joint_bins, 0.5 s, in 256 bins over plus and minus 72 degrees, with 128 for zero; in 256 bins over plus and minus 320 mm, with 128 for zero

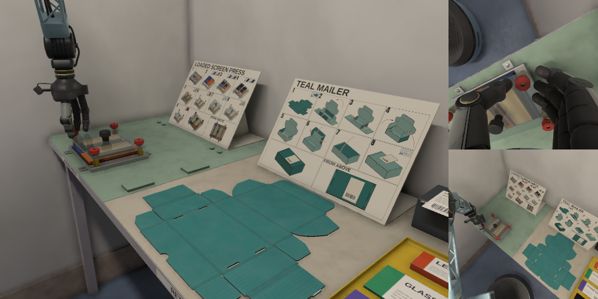R joints 10 60 12 94 -22 28 10, 756 -13 76, 0 0 -100, 99 11 0, 40, tips 0 -33 176, 30 30 178, 0 31 178, -30 30 178. Torso joints 687. Base. Camera -362 -499 435, 93 -3 -37, -3 -100 1

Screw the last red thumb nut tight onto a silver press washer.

130 128 130 128 124 128 121 51 128 131 128 128 126 128 128 125 128 128 126 128 128 128 128 128
